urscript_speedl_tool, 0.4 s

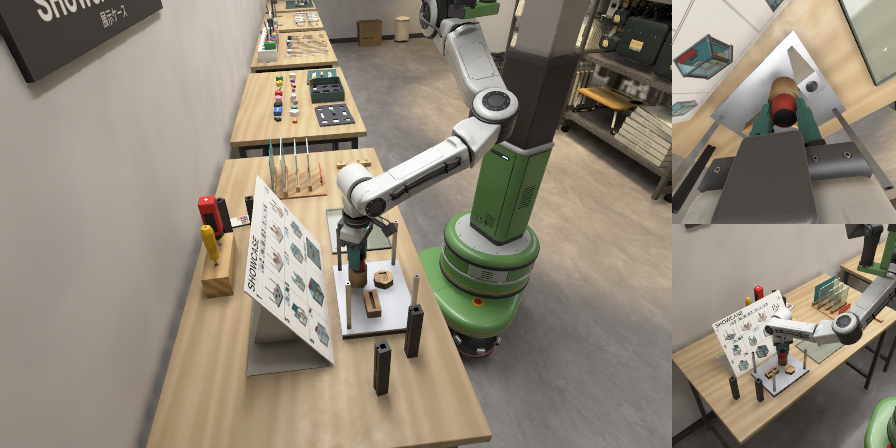R 29 666 733, 0 100 0, 41 0 91, 35. Base. Camera 768, -2 60 80, 100 4 0

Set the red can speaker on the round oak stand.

speedl(in_tool([0.002, 0.002, 0.009, 0.00, 0.00, 0.00]), a=5)
rq_move(126)
set_base([0.000, 0.000, 0.000])
